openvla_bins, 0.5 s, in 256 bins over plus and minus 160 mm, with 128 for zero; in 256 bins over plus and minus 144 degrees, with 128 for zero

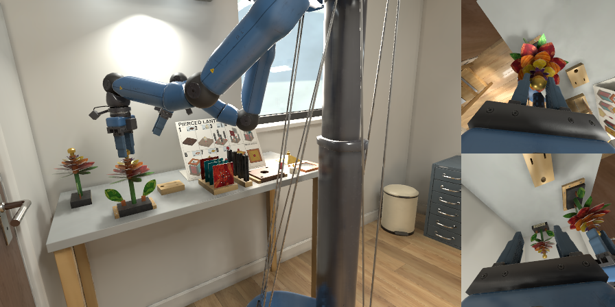R -306 -93 1070, -42 91 4, 33 20 -92, 62. L -355 -4 880, 6 97 23, 21 -24 95, 34. Base. Camera 393, -6 -97 -23

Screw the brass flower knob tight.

128 128 128 128 128 128 169 128 128 128 126 102 122 92 128 128 128
